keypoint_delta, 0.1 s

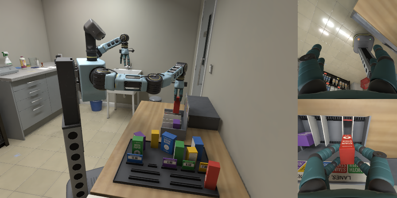R 223 384 1099, -1 100 -1, 13 1 99, 27, tips 19 -22 130, 19 21 131, -19 21 131, -19 -22 131. L -213 211 1524, 0 100 0, 42 0 -91, 112, tips 19 66 131, 19 -66 131, -19 -66 131, -19 66 131. Base. Camera 1431, 1 34 94, 100 -4 0

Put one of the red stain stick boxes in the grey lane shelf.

R502504500503500519501499489t500507498i500488496m500488497r500512496 L500500500 B500500500
